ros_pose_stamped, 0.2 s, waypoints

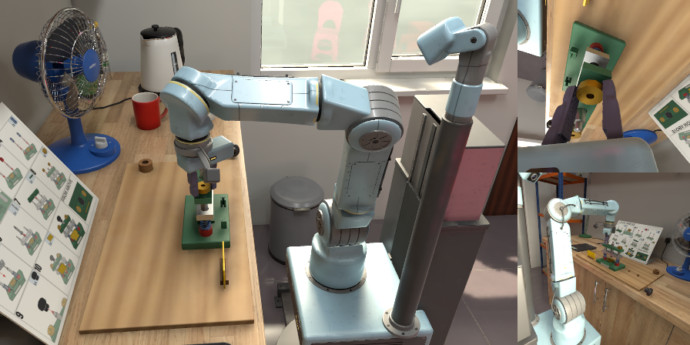R 412 154 152, 0 0 -100, 83 56 0, 30. Base. Camera 358 889 664, -8 -84 -54, -100 8 1
pose: {position: {x: 0.4120, y: 0.1538, z: 0.1515}, orientation: {x: 0.470, y: 0.883, z: 0.000, w: 0.000}}
gripper: {position: 0.0301}
base: {forward: 0.0000, left: 0.0000, turn_left: 0.000}

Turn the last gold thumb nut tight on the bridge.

pose: {position: {x: 0.4112, y: 0.1559, z: 0.1505}, orientation: {x: 0.371, y: 0.928, z: 0.000, w: 0.000}}
gripper: {position: 0.0437}
base: {forward: 0.0000, left: 0.0001, turn_left: 0.000}
